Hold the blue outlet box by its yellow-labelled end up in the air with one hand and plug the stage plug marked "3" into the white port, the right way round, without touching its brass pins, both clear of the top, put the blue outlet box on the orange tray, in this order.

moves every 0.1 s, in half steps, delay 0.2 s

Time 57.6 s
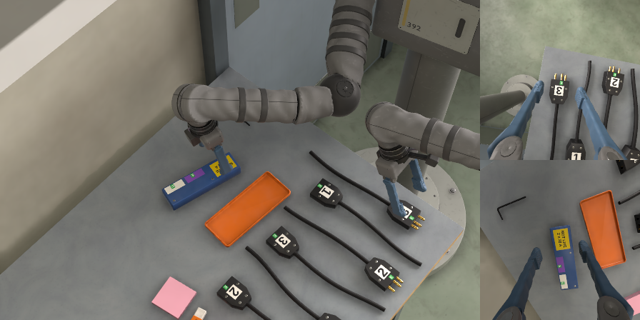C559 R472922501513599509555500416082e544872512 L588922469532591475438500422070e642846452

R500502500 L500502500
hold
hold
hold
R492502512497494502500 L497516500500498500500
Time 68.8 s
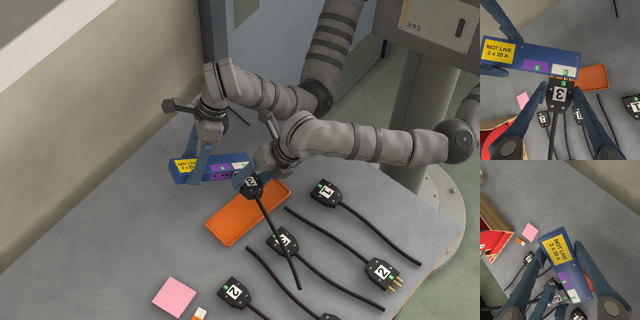C559 R459890474469590470481525595063e530890523 L491900472453588508584542535054e603863474

R515496480488518492490 L485498530503504500500
R517496479488516492490
R517496479
L486498527
hold
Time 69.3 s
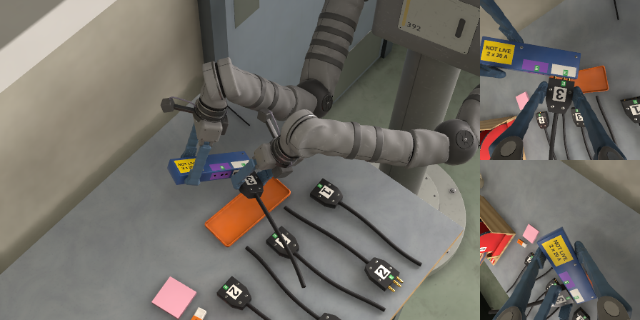C559 R458890474469590470482526595064e530890523 L491900472453588508584541535054e603862474

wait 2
L490500529507500505500
L494502531509494508500
L494502531509492508500
L492500529508494507500
L490498526507498505500
hold
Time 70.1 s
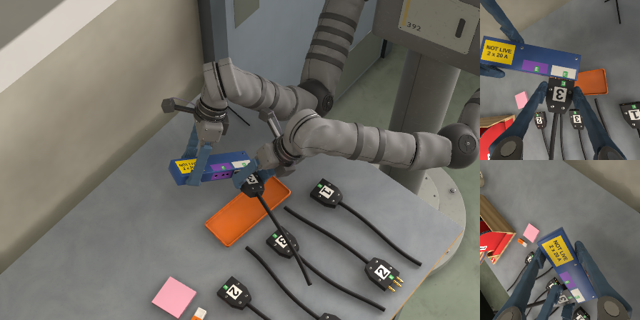C559 R459890473469590470481526595065e530890523 L492901474451587507581543540054e605865473

L489496522502504503500
L488496520501508502500
hold
hold
hold
hold
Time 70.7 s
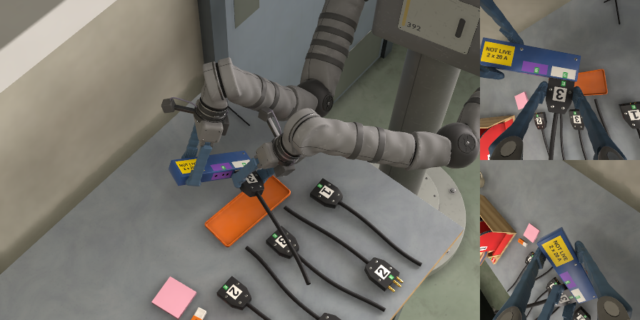C559 R459890473469590469482526595065e530890523 L491901474451587508582542539054e604864473

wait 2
L489498524502504503500
R512498486 L489498524502506503500
R511498491492512493500 L491496515500508500500
R510500497495508497500 L496492501499512498500
R513504500499500498500 L497490492496516495500
R514508502501494502500 L494490487496516495500
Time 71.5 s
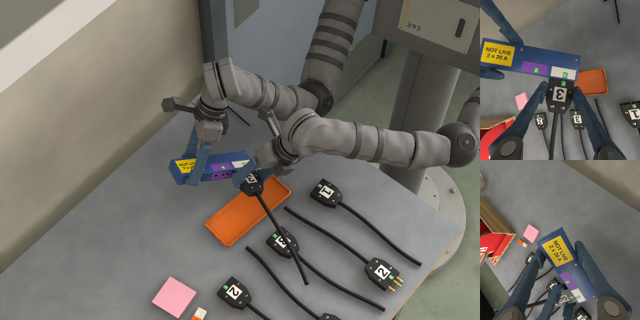C559 R459890474469590470483527595065e531890522 L491900473452587508583542536054e604863473

R515508503502490503500 L492490486496514495500
R517508502502490503500 L490488487495514497500
R517506502504488502500 L489486486495514497500
R516506500504488502500 L487486487495512497500
R513506500 L490488490
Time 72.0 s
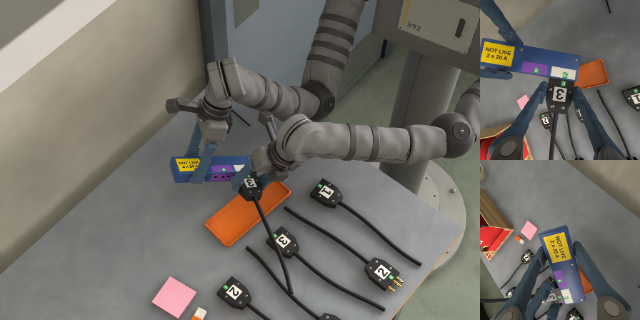C559 R461891475468590470474523594057e532893524 L491899470459590511589538523054e599857476

R507504499502496499490 L493492495496502501500
R503502500502498499490
R500500500502498499490 L498492494
L499494496498502501500
R501502502503498500500
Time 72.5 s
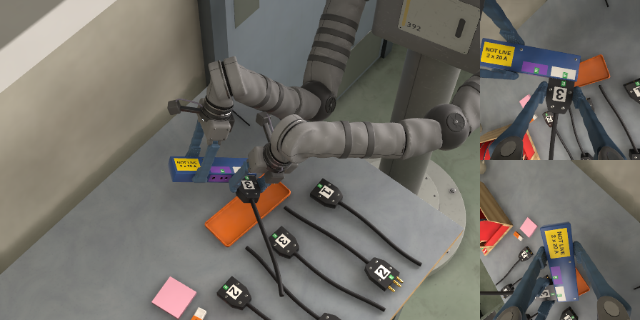C559 R461892475469590469470522593055e532893524 L490898468460591510591538520054e597854478

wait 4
R500500500502502499500 L500498500
R500498497500506497500 L500500503500500500500
hold
R500498500 L500500503500500500524
hold
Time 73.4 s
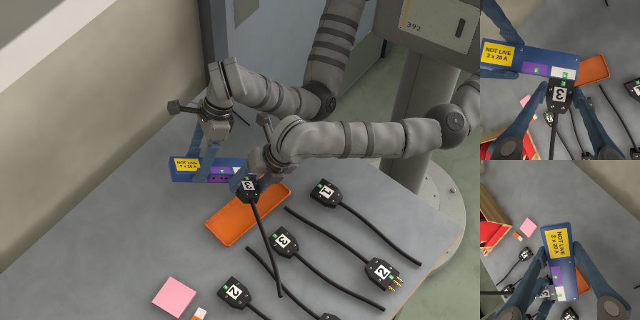C559 R461892475469590470472521593055e532893523 L490898468461591510591537519054e597854479

R500498500500502500500
R500498500
L500498500
hold
L503496498
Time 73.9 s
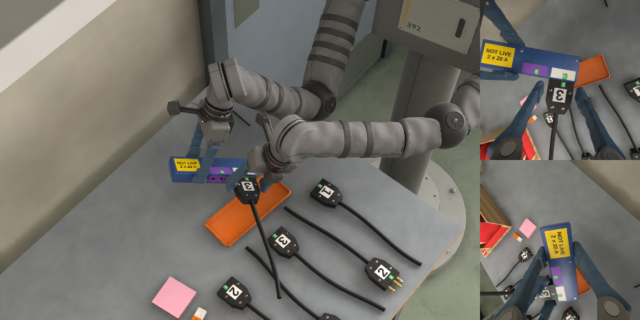C559 R461892475469590471473521594055e532893523 L490898468461591510591537519078e597854479

L513478497
L526456494
R502504496 L550434486
R504512489500498497500 L573426483
R508530478505492493500 L597434477
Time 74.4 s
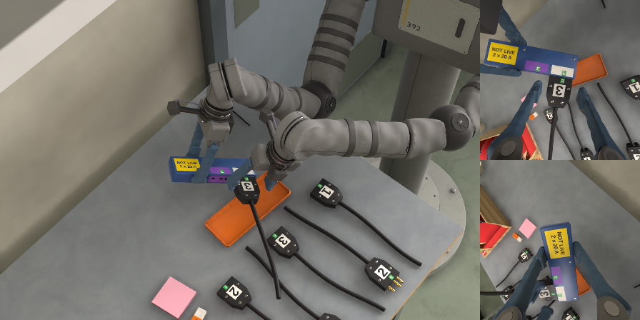C559 R461892475469590471472521594055e532893523 L494892467460591510591537519078e601851474

R514542469508484491500 L610452474
R525550467513476487500 L619476472
R535552470516470485500 L615492475
R547548476520468484500 L586502483e574520462
R553548481523468484500 L547504491
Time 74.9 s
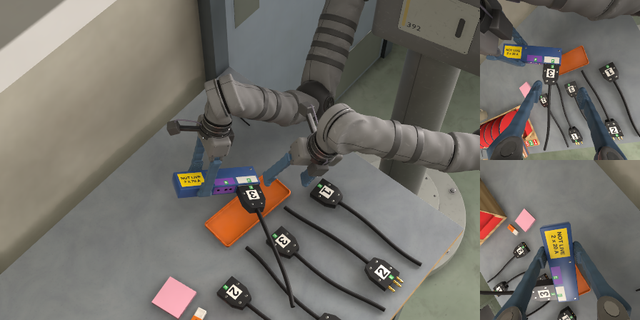C559 R465902469478594474462516591055e531893524 L518882462460591509590538519078e623851459

R558546487523466484500 L516502498
R559546491523466484500
R554546498524468486500
R550550501524470486500
R537552504521478488500
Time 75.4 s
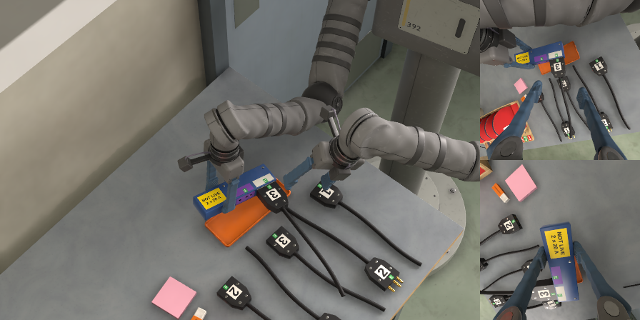C559 R477913466493599489440505580055e537890520 L524882461460591510591537519078e628852457

R525548503515484490500
R512532503
hold
R501502502
R500498500
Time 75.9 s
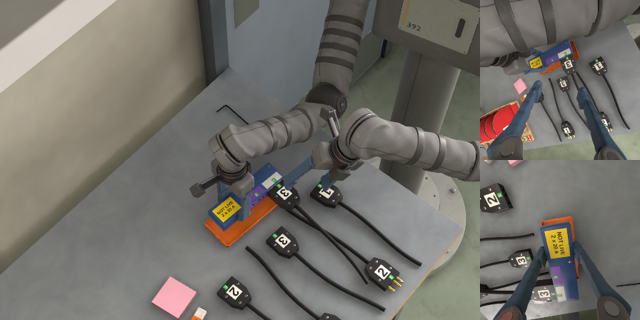C559 R483922467499600499431500573055e538891520 L524882461461591510591537519078e627852457

hold
hold
R500496500502500499500
R500504500
R500526503503498498500
R500548503
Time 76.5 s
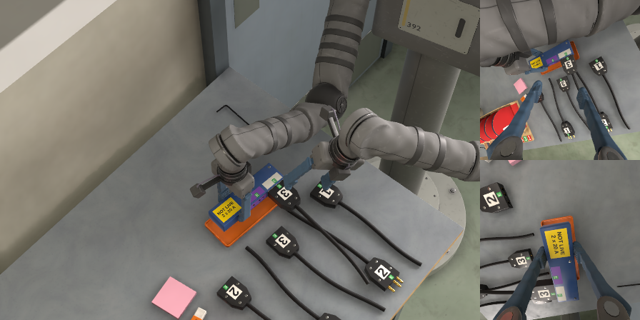C559 R483922467499600499432500573055e538891521 L524882461460591510591537519078e627852457

R500558503502498496500
R501554502
R501536502
R501520502
R500508500
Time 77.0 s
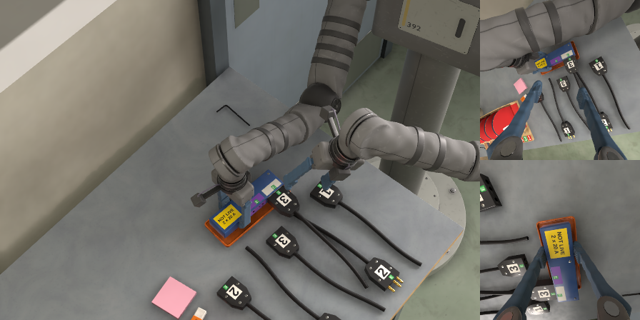C559 R483933467500600500431500572055e535898525 L524882461460591510591537519078e627852457

R500508500500500500525
hold
hold
hold
hold
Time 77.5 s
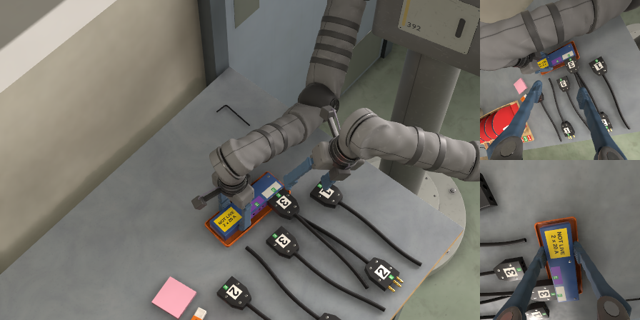C559 R483935467500600500431500572055e535899526 L524882461460591510591537519078e627852457

hold
hold
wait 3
R500476500
R499448496498500501500
R492416483488500507500
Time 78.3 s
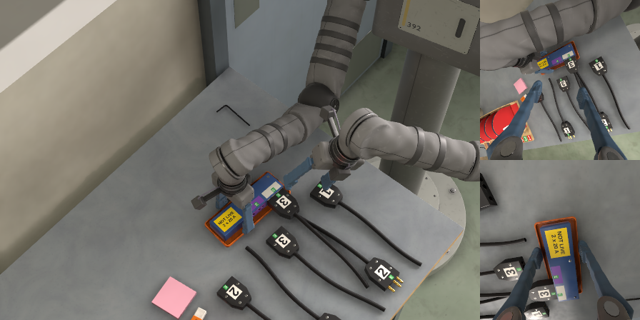C559 R483934468500600500431500572080e535898526 L524882461460591510591537519078e627852457

R485406474479500512500
R481412469477500513500
R485430471480500511500
R491458482488500507500
hold
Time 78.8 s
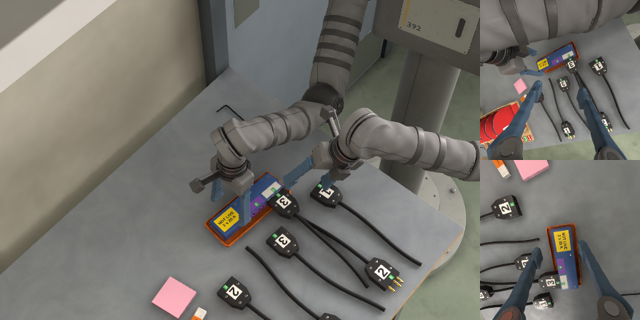C559 R480916462493599487431504572080e536893522 L524882461460591510591537519078e627852457

R499496498
hold
hold
hold
hold
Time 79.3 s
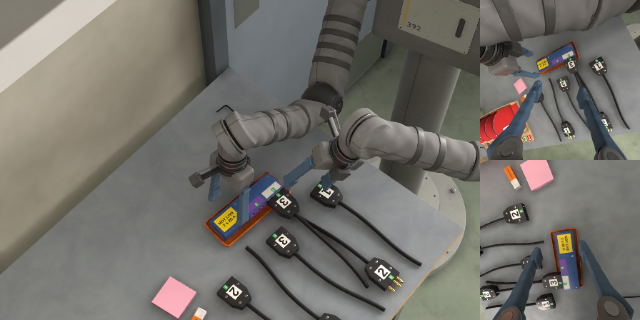C559 R480914461491598485431505572080e536892522 L524882461460591510591537519078e627852457

hold
hold
hold
hold
hold
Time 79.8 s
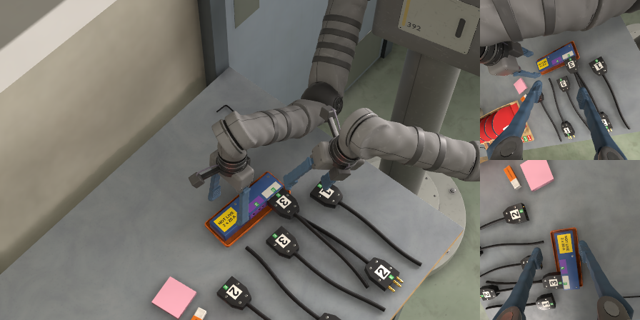C559 R480914461491598485431505572080e536892522 L524882461460591510591537519078e627852457

done
